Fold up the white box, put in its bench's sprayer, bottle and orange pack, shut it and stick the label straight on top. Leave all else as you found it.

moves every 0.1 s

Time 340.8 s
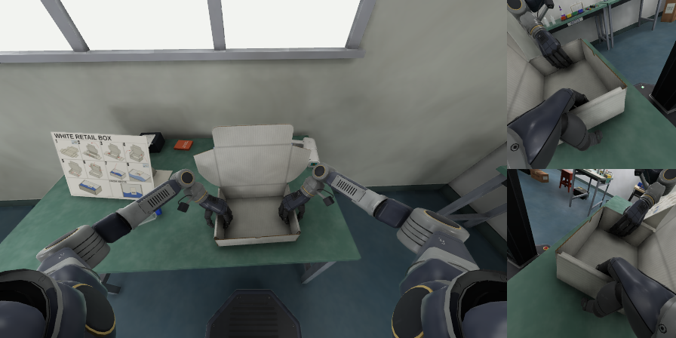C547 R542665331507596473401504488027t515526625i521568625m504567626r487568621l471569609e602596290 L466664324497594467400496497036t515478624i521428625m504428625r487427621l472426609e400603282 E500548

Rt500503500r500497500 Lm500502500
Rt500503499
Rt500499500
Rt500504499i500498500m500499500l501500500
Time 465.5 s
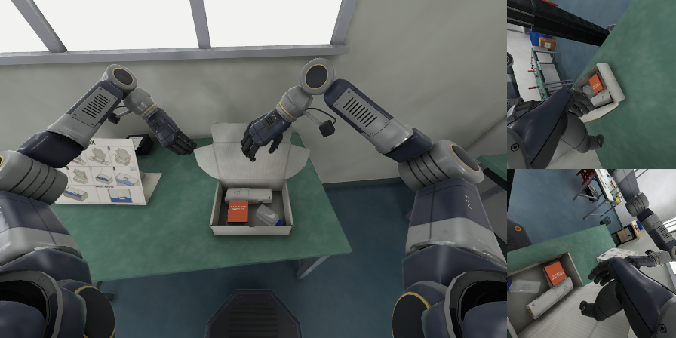C548 R511586346492596527410505456046t515518624i521579625m504579625r488581622l472583609e594563306 L439597370538578550459466585052t515486624i521420625m504419625r488419622l472417610e396560296 E500548

R551500521509484500500i500501500e516501489
R551500520510484500500e514500490
R551501521510485500500e511503491
R550501521509485500500e508500493
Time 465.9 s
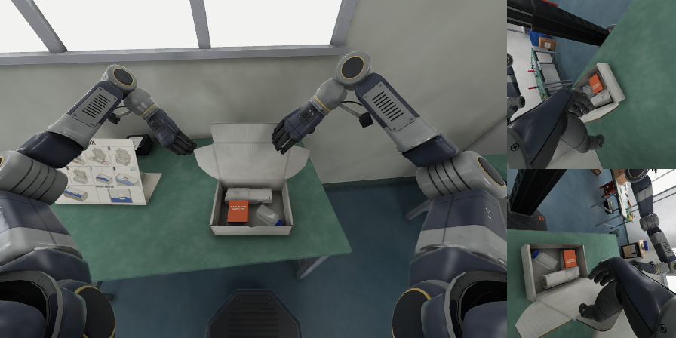C548 R533586357484591538423512437052t515514624i521580625m504580625r488581622l472583609e601565301 L439597370538578550459466585052t515486624i521420625m504419625r488419622l472417610e396560296 E500548

R550501521510485500500e505497497
R548502520510484499500e503497497
R545504518510484499500e501494500
R537510515510484500500
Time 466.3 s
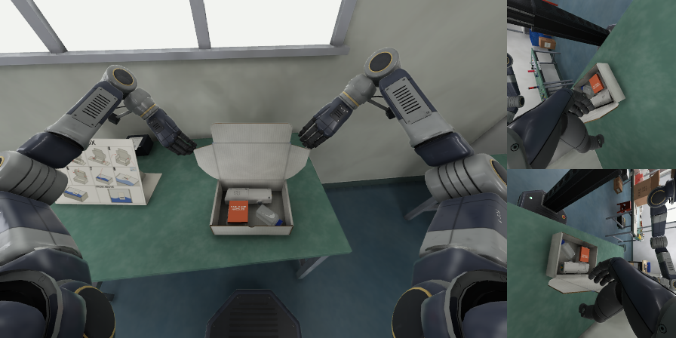C548 R554587366473585545440522423052t515514624i521580625m504580625r488581622l472583609e604563299 L439597370538578550459466585052t515486624i521420625m504419625r488419622l472417610e396560296 E500548

R527516511510485500500
R515520505509487500500
R505520500507490500500
R500514499504493500500
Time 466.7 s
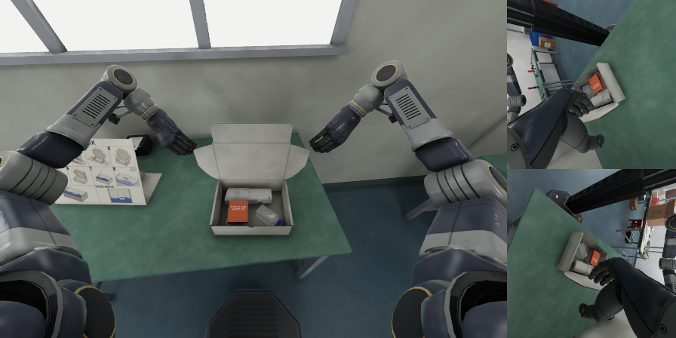C548 R561595369463579550456532416052t515514624i521580625m504580625r488581622l472583609e604567298 L439597370538578550459466585052t515486624i521420625m504419625r488419622l472417610e395560296 E500548

R500507499503496499500
R499503498
hold
R500499499
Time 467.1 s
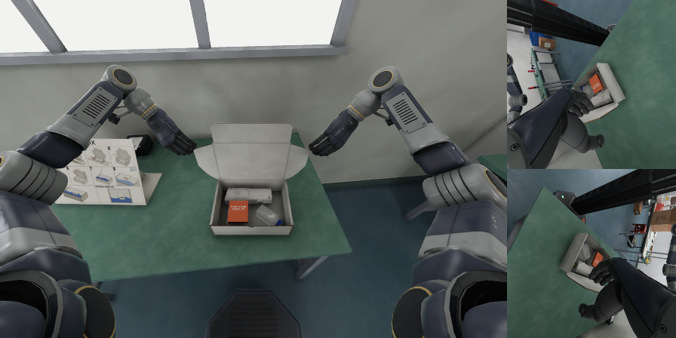C548 R561597369462578550459535415052t515514624i521580625m504580625r488581622l472583609e605569297 L439597370538578550459466585052t515486624i521420625m504419625r488419622l472417610e396560296 E500548

hold
R498501499t500504500i500496500m500496500r500496500l500496500 L501501499t500496500i500504500m500504500r500504500l500503500
R489510500t500512500i500488500m500488500r500488500l500488500 L507511499501500500500t500488500i500512500m500512500r500512500l500511500
R481519501t500512500i500488500m500488500r500488500l500488500e494509503 L513521500t500488500i500512500m500512500r500512500
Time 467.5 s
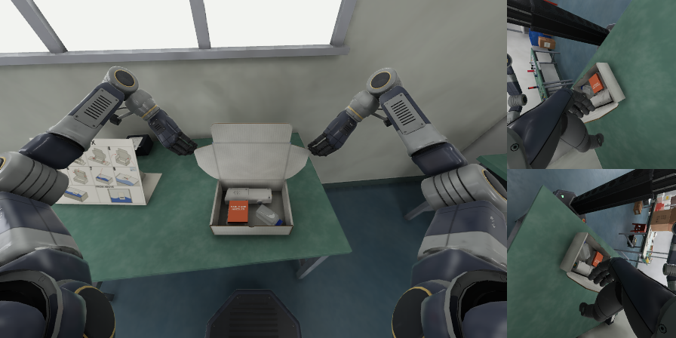C548 R559599370462578550459535416043t515518624i521576625m504576625r488577622l472578609e604570298 L441599370538578550459465585043t515482625i521425625m504424625r488424622l472421610e395561296 E500548

R482519500t500511500i500489500m500489500r500489500l500489500e495507503 L513520500t500489500i500511500m500511500r500511500l500510500
R487515499t500503500i500495500m500495500l500495500 L511514499t500496499i500502500m500501500l500507500
R490512499t500503500i500497500m500497500 L510511499t500499500i500502500m500503500l500502500
R491511498t500502499i500498499 L509511498t500497499i500502499l500502500
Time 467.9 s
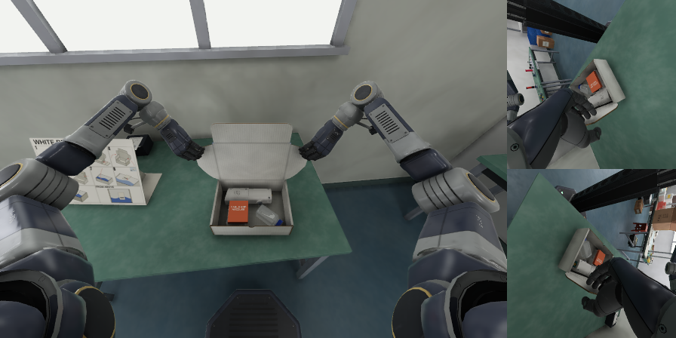C548 R553607370462578550459535416024t515527624i521565625m504565625r488566622l472568609e603573298 L446607370538578550459465585025t515473624i521433625m504432625r488435622l472431610e397566297 E500548

R494506498t501508498i500495499m500497499 L506506498t501489498i500507499m500505499
Rt500501500i500499500m500499500 Lt500498500i500501500m500501500
Rt500504500i500498500m500499500 Lt500493498i500504499m500502499
Rt499499501m500498500r500496500l501496500 L500499499t499501501i500502500m500503500r500505500l500505500
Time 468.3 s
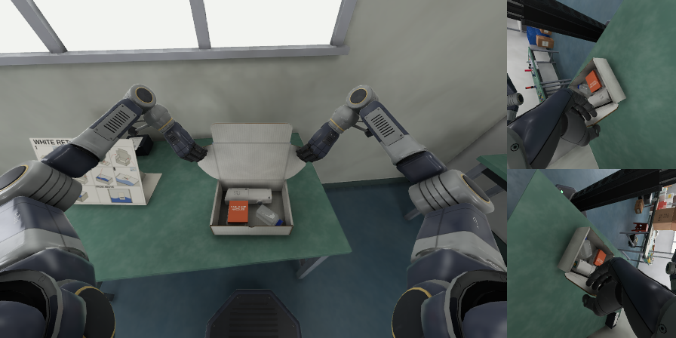C548 R551609370462578550459535416017t515531624i521562625m504564625r488566622l472568609e602574298 L447609370538578550459465584015t515467623i521437625m504436625r488435622l472432610e397567297 E500548

Rt500503500i500497500m500495500r500494500l501494500 Lt500499501i500502501m500504500r500506500l500506500
Ri500497500r500494500 Li500501501m500504500r500506500l500506499
R500500499t500503500i500497500m500495500r500494500l500495500 Lt500498501i500503501m500504501r500506500l500507499
Rt500503500i500497500m500495500r500494500l500495500 Lt500496500i500505500m500504500r500501499l500506500
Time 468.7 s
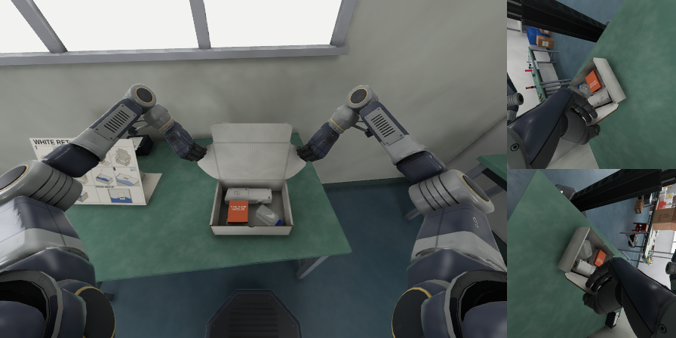C548 R551609370462578550459535416011t515533624i521559625m504559625r488559622l473562609e602574298 L447609370538578550459465585011t515466625i521440626m504441625r487441623l472440609e397567297 E500548

Rt500498500i500497500m500499500r500494499l500495500 Lt500501500i500506500m500505500l500505500
Ri500497500r500500499l500495500 Li500506500m500501500l500505500
Rt500499500i500496500m500501499l500495500 Li500506500
Rm500501500 Lt501489497i500503498m500502498
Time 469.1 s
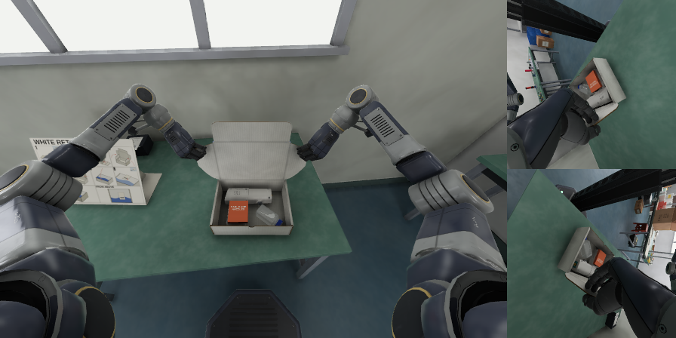C548 R551609370462578550459535415010t515531624i521555625m504558625r487557622l472555609e602575299 L447609370538578550459465585009t515468625i521446626m504442626r488441621l472447609e397567297 E500548

Ri500496500 Lt502480494i499506497m501505498r500501500
Rt500502500i500499500 Lt503475491i499508495m501506497r500502499
Rt501510497i500497498m500498499r500499500 Lt502480492i499511495m501508497
Rt502518494i499493496m500495498r500498499 Lt501483493m500509496
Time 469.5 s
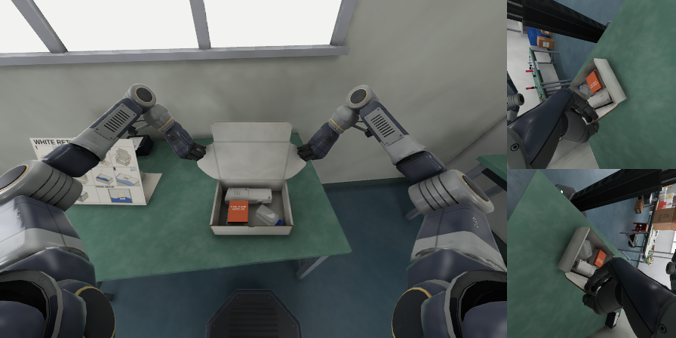C548 R551609370462578550459535416008t515533624i521553625m504558625r487558622l473553609e602575299 L447608370539578550460466585003t516461623i521445626m504442626r488442620l472447609e397567297 E500548

Rt502521493i499490496m501494498 Lt501484494i499513494
R500499498500501500500t502517495i499489496m501494498r500498499 L500500499501498500500
R498499493498507500500t501515495 L502500493499492501500e494499495
R497499487495514500500i499488495m500494497 L504500487496486501500e489498489
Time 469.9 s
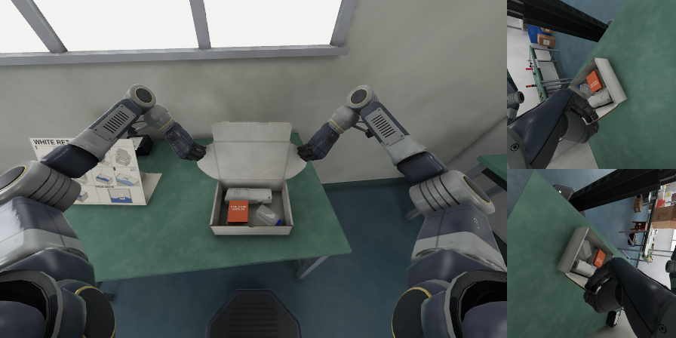C548 R551609369464579550456533417003t515537623i521553625m504557625r487556621l473553609e603575298 L448609369536579550456467583003t515462623i521446625m504442625r488443620l472447609e396567296 E500548

R496499484494517500500 L504500484495483501500
R495500484495517499500t501516494i499488495m500493497l500499500 L505500484494483500500
R493500485495516500500 L506500485494483499500
R492500485494516502500 L507500485494483498500i499510496l500501500
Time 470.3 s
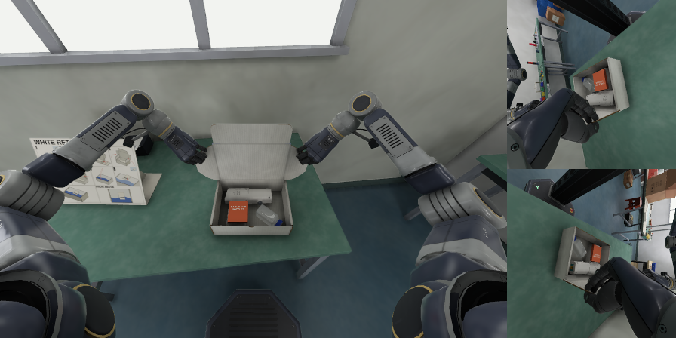C548 R550609363477583550436526428001t515537623i520551624m504555624r487556621l473553609e607578293 L449609363523583550436474572001t515461623i521447624m504444625r488443620l472447609e391567290 E500548

R492500486494517503500e507505490 L508500486494483498500
R491500487494517503500t502517494m500496499l500498499 L508501486494484498500
R491500487494516503500 L509501487495484497500l500502500e493502490
R490501489495516504500 L509501488495484495500e494503491
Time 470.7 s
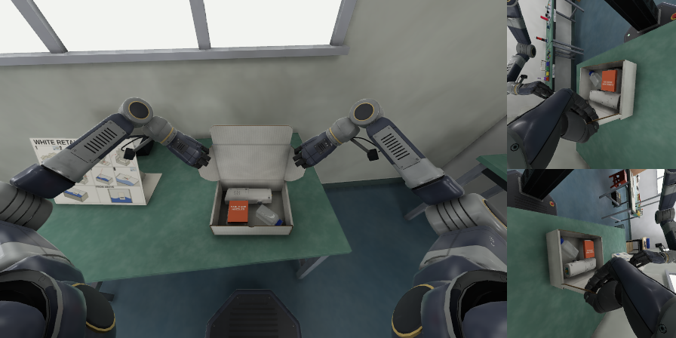C548 R546609357486587547419517444000t515538623i520551624m504554625r487555620l472552609e610581288 L452609357514586548419482556000t515461623i521447625m504446624r488443620l473448609e387569285 E500548

R490501489495516505500t502517494i500489496m500496498l500499500 L510502489494484495500e494504490
R489501490495516506500 L510502490494484495500e495505491
R489501492495516506500 L510502491495484494500e495506490
R489502493496516507500l500498499 L510503492496484493500m501504498e495508489
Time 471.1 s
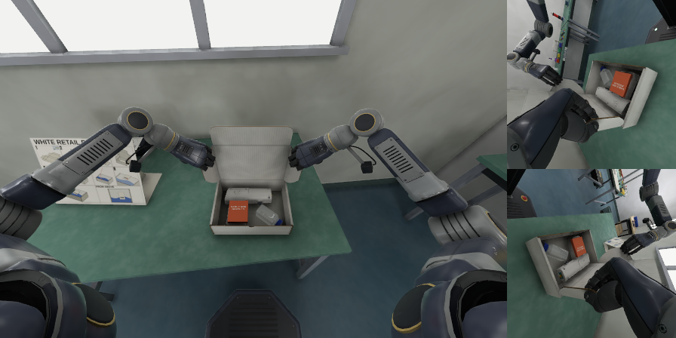C548 R542609353490589544407507465000t515538623i520551625m504553624r487555620l472553609e611586284 L457609353510589545407493536000t515460623i521447625m504446624r488443620l473448609e385571281 E500548

R489502493496516507500i500488495 L510503493496484493500i499510496e495507489
R489502494496516507500 L510503493496484493500l500502499e496505491
R489502496497516508500 L510503495496484492500
R489503497498516509500 L510504496496484491500
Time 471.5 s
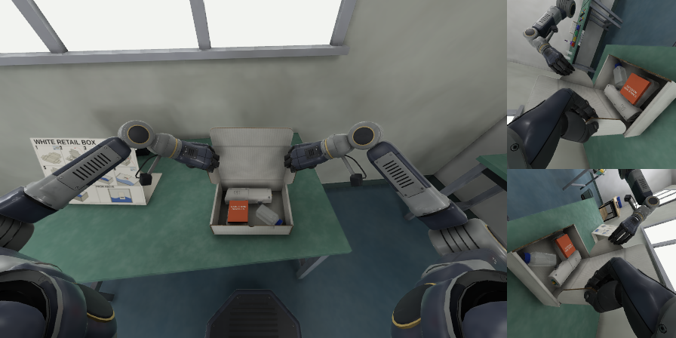C548 R537610350490590543401495488000t515538623i520551625m504553624r487555620l473553609e612591279 L462610351510589544401505513000t515460623i521447625m505446624r488443620l473447609e383573276 E500548

R489503497498515509500 L510504497497484491500
R491504496498514509500 L509505495498486491500l500504499
R494510489502510508500e498521475 L506511487501491492500e495514479
R498517480506505507500e497529462 L502518479505495493500e496523467
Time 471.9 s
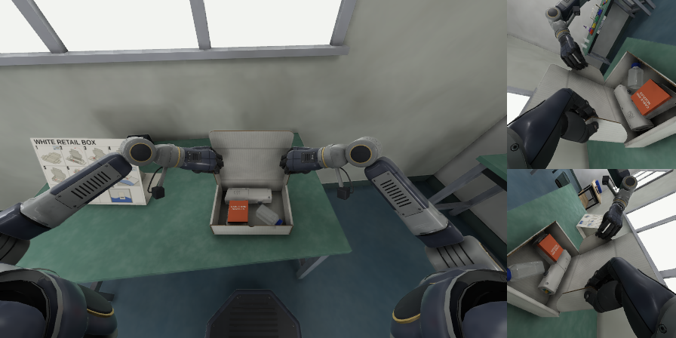C548 R532611348487588546402482506000t515539623i520551625m504553624r487555620l473554609e611599271 L466611348513588546402518494000t515460623i521447625m505447624r488443620l473447609e381578270 E500548

R500521477508501506500t501515494l498497500 L499523476508498494500m500503499e498531461
R501524478509500505500 L498525477509500494500e503535458
R502526480510498505500 L498528480509502495500t503485494
R503527482511497504500 L496530481509503496500m500502499
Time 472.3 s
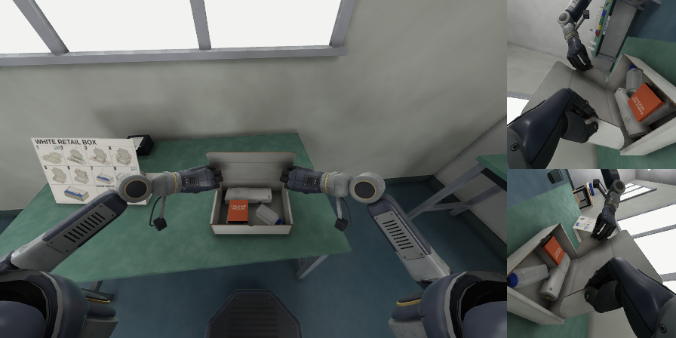C547 R532619339480577560404473502000t514538623i520551625m504552624r487555620l473555610e605613250 L467618339520577561404526499000t514460623i521448625m505447624r488443620l474446609e382592252 E500548

R504528484512496503500 L495531483510505497500
R504529486513494501500t502515495m501498499l497495499e478511456 L495532486512506498500
R505530488513493500500e489501464 L494533488513507500500t504485495i499509496l498506498
R506528490512493500500e507488475 L494532490512507500500e524520470
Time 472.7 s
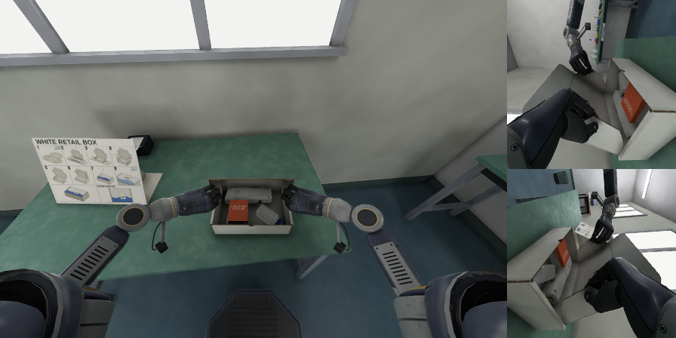C547 R533629332472561574405473487000t514538623i520551625m504552624r487555620l473554610e596620230 L466629332527560575405526514000t514461623i521448625m504447624r488443620l473445610e393608232 E500548

R505520495507496500500e514486489 L495522496506504500500t505485495e511508486
R504510501l496495499 L496512501t505484494
hold
Lt505484494l498505499
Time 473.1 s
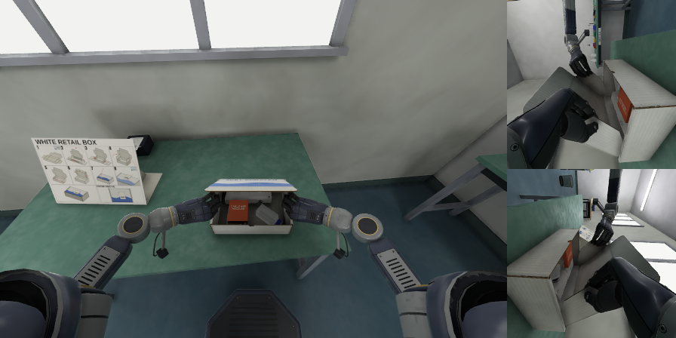C547 R533633330470554578405475481000t514538623i520551625m505552624r487555620l473554610e599616226 L466632330530554579405524519000t514461623i520448625m504447624r488443620l473445609e396610227 E500548

hold
R503504502t502513496i500491496m500499500l498497499 Lt506484494l498506499
R504504502497500500500t501505499i500497499l499499500e505496503
R505504501t500499500i500501500m500501500r500501500l500501500e509493504
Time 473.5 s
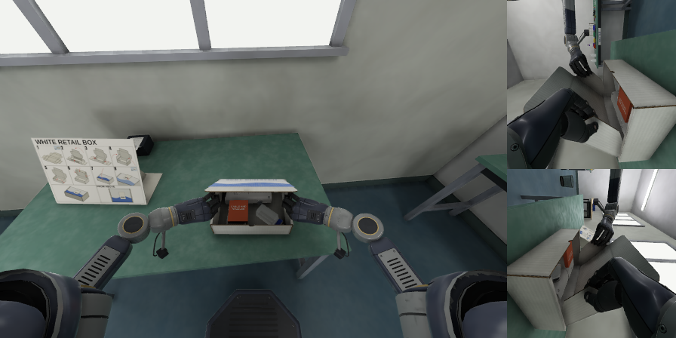C547 R534633330470555578405475481000t514537624i520551625m504553624r487555620l474556611e600616226 L465633330530554579405524519000t514461623i520448625m504447624r488443620l473445610e396610227 E500548

R505504501497499500500t500498500i499502500m500502500r500502500l499501500e508495503
R504504501t500497500i500503500m500503500r500504500l499501500e505497503
R503503501499499499500t501497500i500505500m500505500r500505500l499502500e503498502 Lm500501499l497505498
R503501500499499499500t502489500i500515501m500512501r500510501l498516498
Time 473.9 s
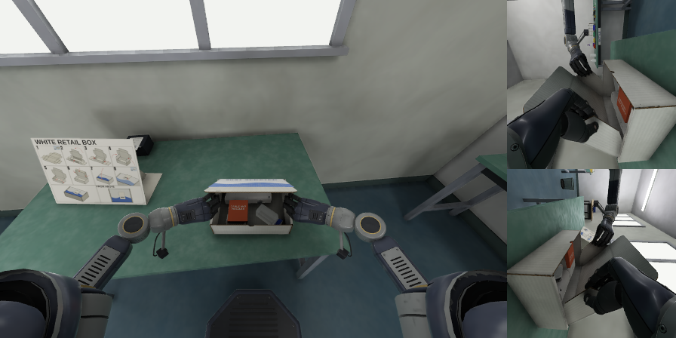C548 R535633329469557577405476480009t514533624i520555625m504557624r487560620l474560611e602614227 L465633330530554579405524519000t514461623i520448625m504447624r488443620l473445609e396610227 E500548

R504495493496499499500t502480500i500518500m500515500r500515501l498525497
R506489485493499499500t501475500i500521500m500524501r500519501l499525498 Lt506485494
R510486482492500500500t500474500i501528499m500526500r500523501l500522498
R514487485490500500500t500477500i501530500m500528500r500527500l500519496
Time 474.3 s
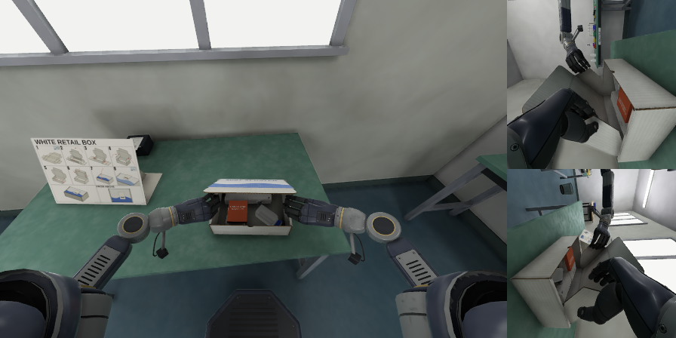C548 R539629323469564570405474483068t515503625i521586626m504586625r487585622l472593608e606609224 L465633330530554578405525519000t515460623i520447625m504446624r488443620l473446609e396609227 E500548

R524492491488500500500t500483500i501525499m500523500r500521500l500515494
R532495497486500500500t500488498i500513498m500516500r500513499
R532487502484498501500r500508499e523477517
R527474506483497502500t500497499r500506500e527471527
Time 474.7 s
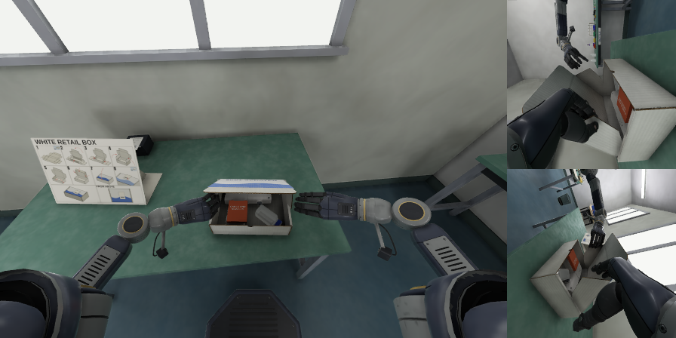C548 R552624321467578553406470487096t515488623i521603625m504606625r487605622l472604603e614600227 L465633330530554578405525519000t515460623i520447625m504446624r488443620l473446609e396609227 E500548

R519462509484496503500e526467534 Lm500501500l496505499
R511454511485494504500r500501500e523466538
R503451511485493504500e518466543
R495452511485493504500e512467545
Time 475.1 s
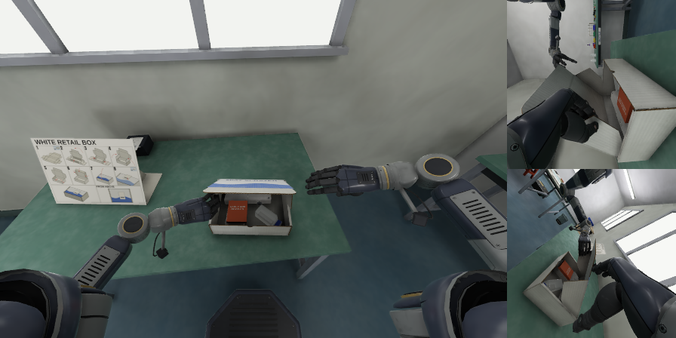C548 R556603325459586530409461487096t515487623i521603625m504607625r487607622l472604602e624585244 L465633330530554578405525519000t515460623i520447625m504446624r488443620l473446609e396609226 E500548

R479460508486494503500e506472543
R464472505489494502500e501478540
R454484502492495501500e496487538
R449493500494496501500e493493535
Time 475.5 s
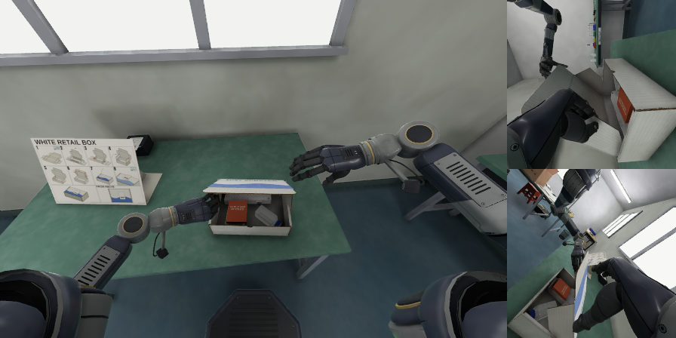C548 R539592326455588512411457485096t515487623i521603625m504607625r487607622l472604602e625575262 L465633330530554578405525519000t515460623i520447625m504446624r488443620l473447609e396609226 E500548

R448497499496496501500e490494535
R448498498496496500500e487495537 Lt507486495l496504499
R448498498496497500500e484494538
R448497498496497501500e481493538
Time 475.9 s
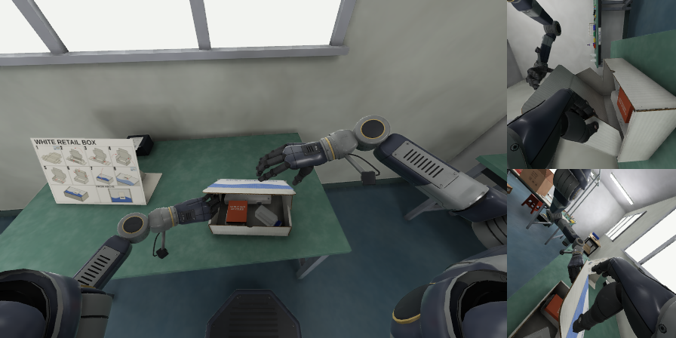C548 R516591325454589503412456483096t515488623i521603625m504607625r487607622l472604602e619572279 L465633330530554578405525519000t515461623i520447625m504447624r488443620l473447609e396609226 E500548

R449497499497496501500e478491538
R449498499497496501500e472493539
R449499497496496500500e471496536
R452502494496497500500e471498531
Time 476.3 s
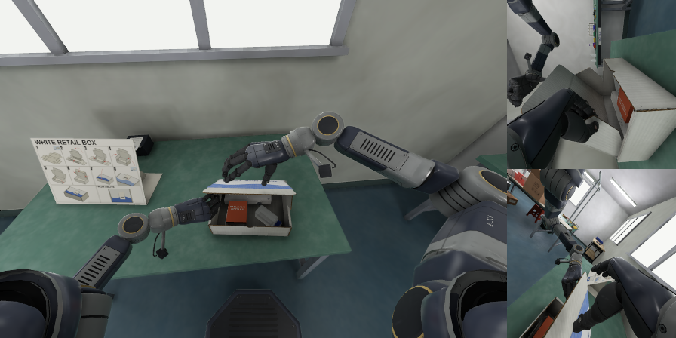C548 R494591323454589495413454480096t515488623i521603625m504607625r487607622l472604602e607569296 L465633330530554578405525519000t515461623i520447625m504447624r488443620l473447609e396609226 E500548

R469509489498498501500e483502516
R488515485 Lt505488496i500508497l497502500
R499511489 Lt502496499i500503499l499501500
L497504500497501500500t500501500i500499500m500499500r500499500l500499500e493493505
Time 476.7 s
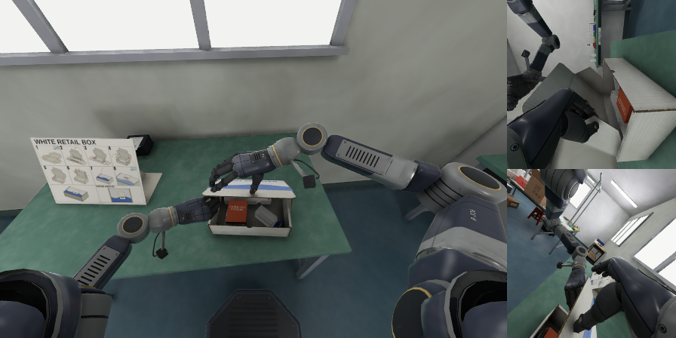C548 R488595319454588493414453480096t514488623i521603625m504607625r487607622l472604602e603570300 L465633329530555578405525519000t515461623i521447625m504446624r488443620l474446609e396609226 E500548

L496504500498501501500t500502500i499498500m500498500r500498500l499498500e489490506
Rt502500500 L496503500t500503500i500497500m500496500r500496500l501500499e490491505
L497502499499501501500t500504500i500496500m500495500r500495500l499497500
L498501498t501513501i500487500m500488501r500490501l496483500
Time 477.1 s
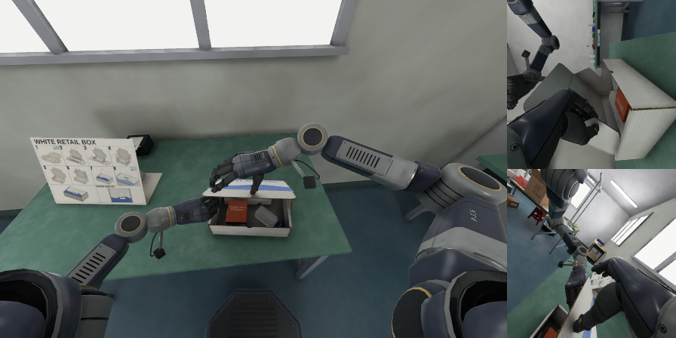C548 R488595319454588493414453480096t515488623i521603625m504607625r487607622l472604602e604570299 L464633329530556577405524520008t514465623i521443625m504442624r488438620l474442609e393606227 E500548

L497496492497501501500t501524500i500480500m500481501r500487501l497474499e498496497
L496490485494501501500t502534499i500475500m500479501r500475501l499476501e494490493
Rt501500500 L493487483493500500500t501530499i500473500m500478501r500477501l500479499e491484493
L491487484492500500500t500520500i500474500m500476500r500473501l501482496
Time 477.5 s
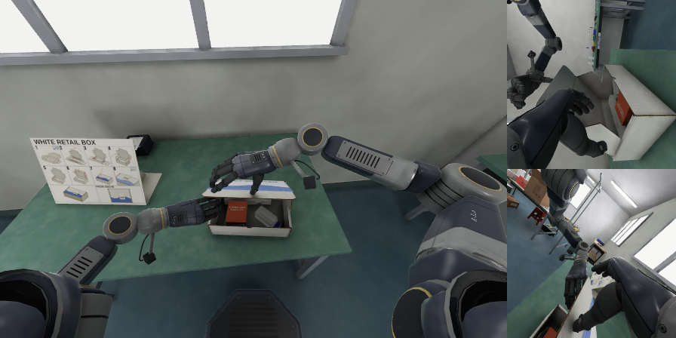C548 R488595319454588493414453480096t515488623i521603625m504607625r487607622l472604602e603570299 L462629323530563571405525518073t516501624i521411626m504415626r487411622l471410609e390602224 E500548

L483491489490500500500t500515499i500479499m500476500r500482500l501487495
L473495495488500500500t499509499m500483499r500489499l501491496
R500500499t502500500 L468497499487500500500r500494499l500493496
R500501498 L468497501488499501500t500501500e487480509
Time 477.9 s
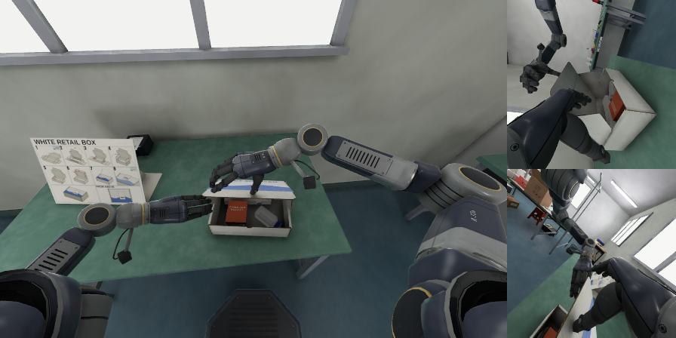C548 R488595319454588493414453480096t515488623i521604625m504607625r487607622l472604602e603570299 L450628320530575559405528513096t515513623i521396625m504394625r487395622l473399604e385594224 E500548

R500506494500500499500t502501500 L479493513491495505500e483475520
R500512489 L492490528493489509500e480469534
R500516487500500499500t501502500 L500489535495486512500e480462544
R500516486500500499500t501504501 L502488535496486512500e484453550
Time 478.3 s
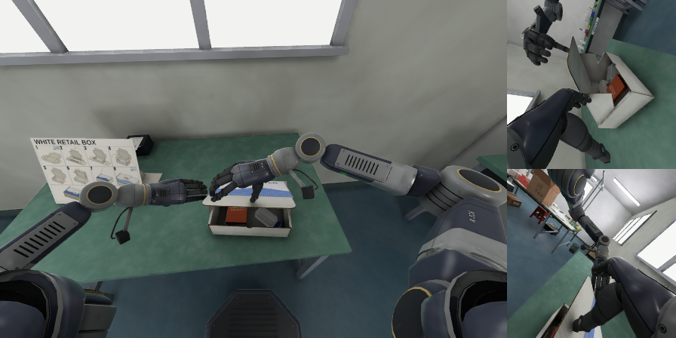C548 R488601314456589493413455480096t516488622i521604625m504607625r487607622l472604602e604571298 L445624333510584553401515494096t515512623i521396625m504394625r487393622l473398603e377580237 E500548

R500516487t501504501 L503488534496486511500e490444554
R500516487500500499500t502504501 L505489533495486511500e499442558
R500517488t501503501 L509492530494486510500e509447558
R500517488500500499500 L513494528492486508500e517453556
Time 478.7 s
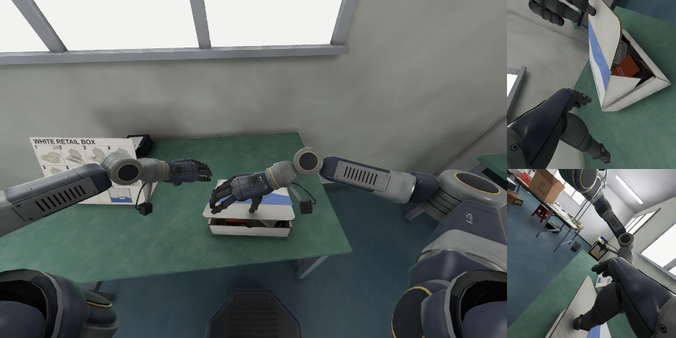C548 R488608309457590493412457480096t515491623i521604625m504607625r487607622l472604602e605573297 L446620347486589544404498473096t515512623i521396625m504394625r487393622l473398603e376555262 E500548

R500518489 L517495525491486507500
R500518489501500499500t502501500 L520498522490486506500e527480551
R500518490t502501500 L523499519489486505500e527493546
R500518491501501499500 L524500517488486504500e532493544
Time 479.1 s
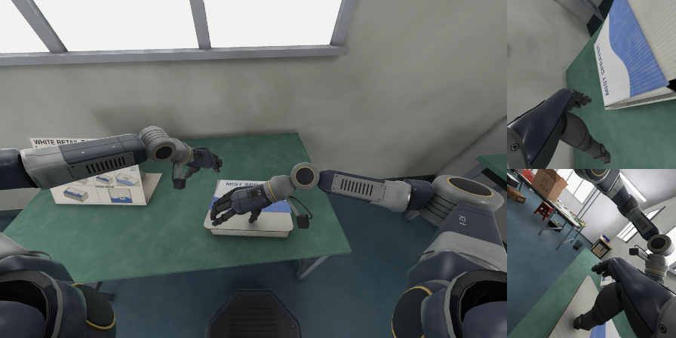C548 R488617305459591494411459479096t515492623i521604625m504607625r487607622l472604602e605575296 L455620356470592524412483455096t515512623i521396625m504394625r487393622l473398603e387545284 E500548

R500518491 L524502516488485503500
R500519492 L525502516489485503500
R500519493501500499500 L526502515489486503500
R500519493e499504500 L525504513489486503500
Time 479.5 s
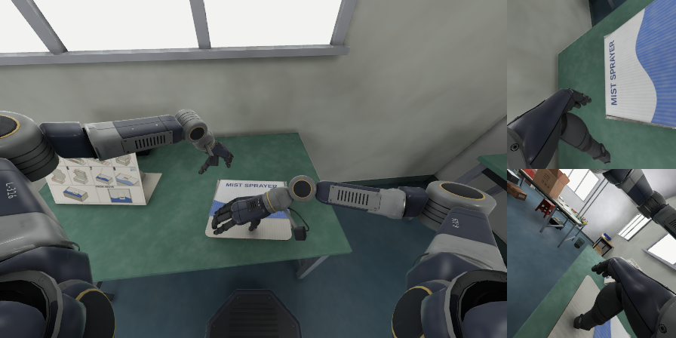C548 R487625302461592496411461479096t515492623i521604625m504607625r487607622l472604602e605579295 L466621362463593499425470441096t515512623i521396625m504394625r487393622l473398603e403544301 E500548

R499519493502501499500t502499500e499505499 L525506511490486502500
R499519494e499508498 L525507509490485502500
R500520495502501500500t503500500e499510497 L526508507490484502500
R500520496503502500500 L526509506491484501500
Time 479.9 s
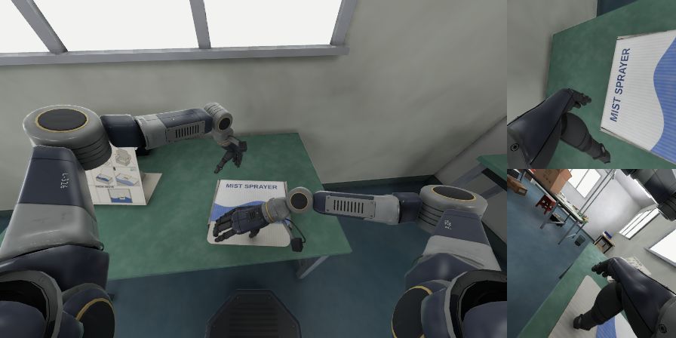C548 R487634300461592499410462479096t516492623i521604625m504607625r487607622l472604602e604581294 L477625366463590475442457431096t515512623i521396625m504394625r487393622l473398603e420547311 E500548

R500519496503502501500 L526510504492484500500
R500519496503501501500 L525512502492484500500
R500518497504501500500t501500500 L525512502492484500500e537513510
R499515498505502501500 L525511502492484500500
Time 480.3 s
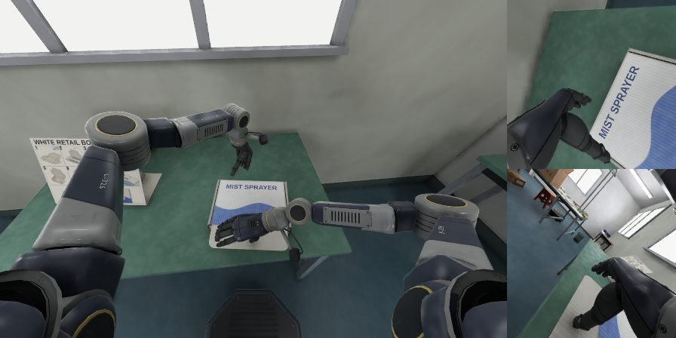C548 R487642300461592505410462479096t517492623i521604625m504607625r487607622l472604602e604586292 L489630367472585455460447425096t515512623i521396625m504394625r487393622l473398603e435553317 E500548

R500512499505502501500 L522510501494486500500
R500510500504502501500 L517509500495489500500
R499508500503501501500t501500500 L511505500496493500500
R498507500502501501500e500507497 L506503500498496500500
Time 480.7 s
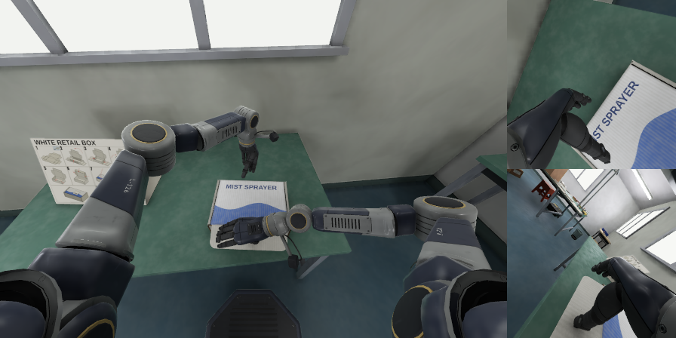C548 R487645300460591511410463479096t516493623i521604625m504607625r487607622l472604602e604587292 L496633367479581445471441424096t515512623i521396625m504394625r487393622l473398603e447558318 E500548

Re500506498 L502501500500498500500
Rt501499500
hold
hold
hold
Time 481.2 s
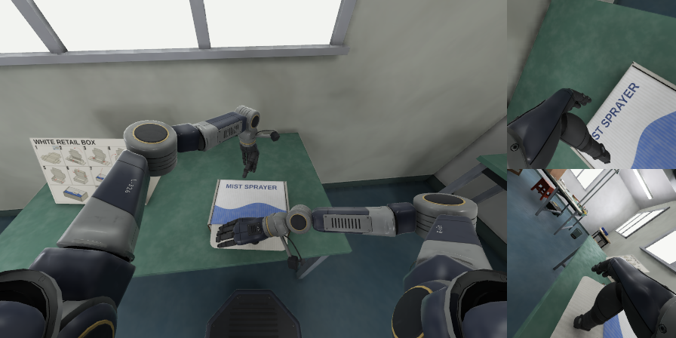C548 R487645300460591512409463479096t515493623i521604625m504607625r487607622l472604602e604585293 L496633367480581445472441424096t515512623i521396625m504394625r487393622l473398603e448559318 E500548

R499502500
hold
hold
hold
hold
hold
hold
Rt502499500
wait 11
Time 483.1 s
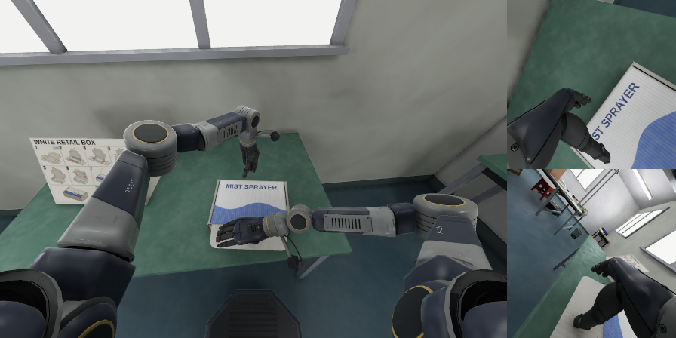C548 R487645300460591512409463479096t516493623i521604625m504607625r487607622l472604602e604586292 L496633367480581445472441424096t515512623i521396625m504394625r487393622l473398603e448559318 E500548

R498503499500501501500 L500510494507501498500
R498504498501502501500 L500522488514502495500
R498505498501502501500 L500525484516502493500e465496496
R498505498501502501500 L501524483516502493500e474494496
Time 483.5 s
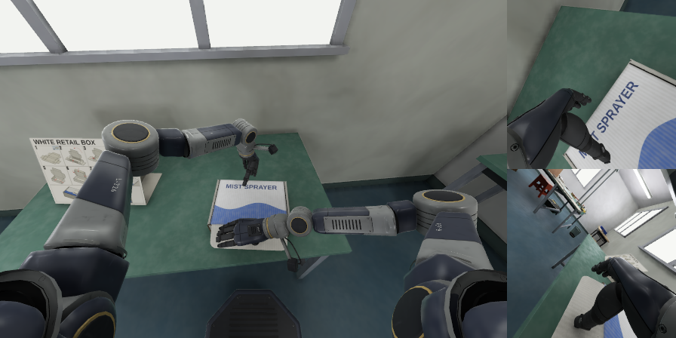C548 R487646300460591514409463481096t515493623i521604625m504607625r487607622l472604602e604584294 L497641364484590460467457416096t515512623i521396625m504394625r487393622l473398603e437557317 E500548

R498505498501502501500 L501521484512501495500
R498506498502502501500 L500516486508500496500
R499509499 L499509491505500497500
R498511500501501502500 L499503496503500498500
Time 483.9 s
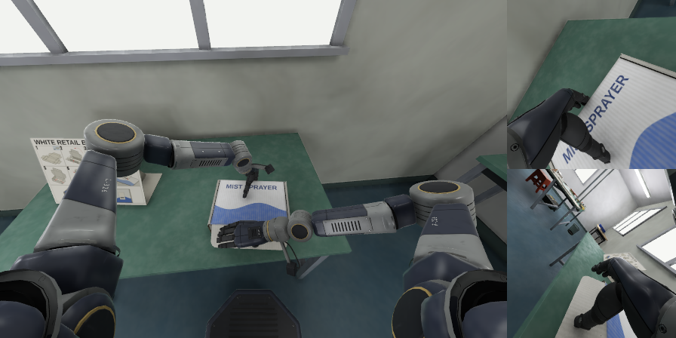C548 R488648301460590518409463482096t515494623i521604625m504607625r487607622l472604602e602581296 L497649359489596474464472411096t515512623i520396625m504394625r487393622l473398603e430557316 E500548

R497512500502501502500 L499501498503500499500i501498499
R498512500 L500501498i501498499
R498514497501501501500t501498499e499517491 L500501498501500500500i501498499
R497514494502501501500t500498499e499519489 Li501497499
